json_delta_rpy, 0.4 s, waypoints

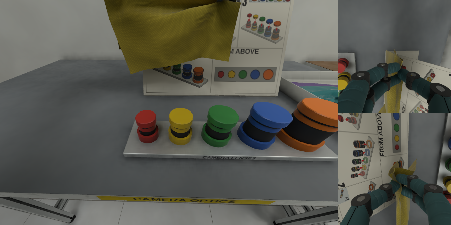R 480 -98 235, 35 0 -94, -94 -1 -35, 0, tips 0 0 144, 12 10 147, -12 16 144. L 466 96 231, 35 0 -94, 94 0 35, 0, tips 0 14 143, 12 1 143, -12 4 144. Base. Head 0 40. Camera 190 0 196, 77 0 -64, 0 -100 0

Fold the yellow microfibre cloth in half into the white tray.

{"right": {"position": {"x": 0.0, "y": -0.2, "z": 0.1}, "thumb": {"thumb_x": 0.0, "thumb_y": 11.7, "thumb_z": -6.4}, "index": {"index_x": 0.0, "index_y": -12.8, "index_z": -5.7}, "middle": {"middle_x": 0.0, "middle_y": -3.7, "middle_z": -1.1}}, "left": {"position": {"x": 0.0, "y": -0.2, "z": 0.1}, "thumb": {"thumb_x": 0.0, "thumb_y": -6.0, "thumb_z": -3.2}, "index": {"index_x": 0.0, "index_y": 2.7, "index_z": -1.4}, "middle": {"middle_x": 0.0, "middle_y": 6.7, "middle_z": -3.8}}, "base": {"forward": -4.4, "left": -70.5, "turn_left": 0.1}}
